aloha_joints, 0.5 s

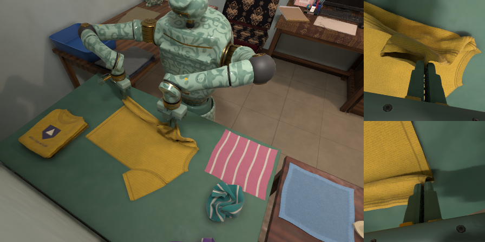R joints 110 55 -93 129 -124 107 53, 439 -213 834, 1 0 -100, -24 -97 0, 3. L joints 139 28 -119 107 137 -84 92, 511 119 888, 1 0 -100, 1 100 0, 4. Torso joints 166. Base. Camera 962 391 1541, -57 -29 -77, -48 87 3
[2.423, 0.483, -2.081, 1.868, 2.396, -1.459, 1.599, 0.03, 1.912, 0.962, -1.614, 2.249, -2.164, 1.873, 0.929, 0.02, 0.166, 0.000, 0.000, 0.000]

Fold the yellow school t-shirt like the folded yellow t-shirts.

[2.499, 0.553, -2.100, 2.172, 2.323, -1.372, 1.778, 0.05, 1.886, 1.000, -1.616, 2.387, -2.188, 1.867, 1.033, 0.04, 0.168, 0.000, 0.000, 0.000]
